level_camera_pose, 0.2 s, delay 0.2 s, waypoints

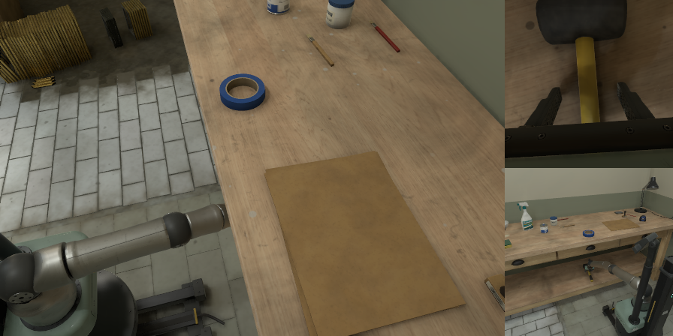R 174 1227 674, 50 87 3, 7 0 -100, 76. Base. Camera 1494, -1 78 62, 100 2 0
R543807419550587503507500400076 B500500500

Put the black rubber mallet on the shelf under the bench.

R540799418550586504507500400076 B501500500
